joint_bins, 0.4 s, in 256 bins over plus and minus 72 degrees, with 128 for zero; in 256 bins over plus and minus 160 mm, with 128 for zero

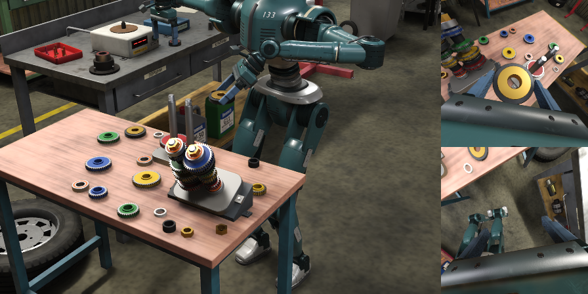R joints 109 89 -81 132 -70 110 -133, 280 -348 302, -1 0 -100, 0 -100 0, 110. L joints 101 71 -95 122 -96 48 17, 488 203 282, 56 -44 -70, -62 -79 0, 82. Torso joints 416. Base. Camera 1636 1449 985, -60 -66 -46, -73 68 -2

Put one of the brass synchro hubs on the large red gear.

128 128 128 128 129 129 128 255 133 106 127 134 95 150 192 166 126 128 128 128
